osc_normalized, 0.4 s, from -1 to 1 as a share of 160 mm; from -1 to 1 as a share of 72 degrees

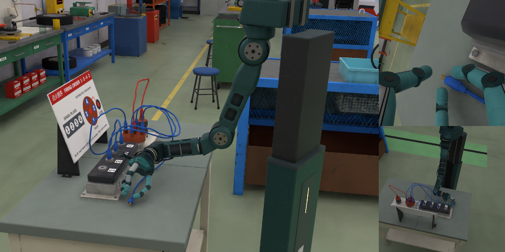R 325 375 893, -23 80 -56, 16 -53 -83, 32, tips 0 -25 153, 21 12 153, -21 12 153. Base. Camera -704 1374 1659, 57 -74 -34, -79 -62 3

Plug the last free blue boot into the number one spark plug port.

[-0.028, -0.001, -0.046, 0.002, 0.000, 0.007, 0.57, 0.000, 0.000, 0.000, 0.000, 0.000, 0.000, 0.000, 0.000, 0.000, 0.000, 0.000, 0.000]
